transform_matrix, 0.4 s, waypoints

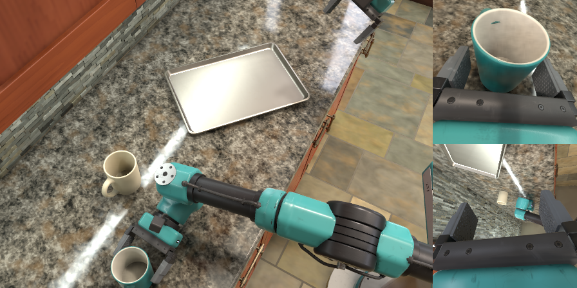R 518 -307 297, 49 27 -83, -78 55 -28, 94. L 877 290 50, 34 91 -26, 94 -35 0, 94. Camera 654 508 914, 12 -55 -83, -98 -22 0
right matrix: -0.384 -0.784 0.488 0.518 -0.786 0.554 0.273 -0.307 -0.484 -0.279 -0.829 0.297; gripper: 0.094
left matrix: 0.087 0.937 0.339 0.877 0.241 -0.350 0.905 0.290 0.967 0.003 -0.256 0.050; gripper: 0.094

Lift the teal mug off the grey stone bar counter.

right matrix: -0.384 -0.784 0.487 0.518 -0.787 0.554 0.272 -0.307 -0.484 -0.279 -0.830 0.297
left matrix: 0.087 0.936 0.341 0.882 0.241 -0.352 0.905 0.305 0.967 0.003 -0.256 0.047
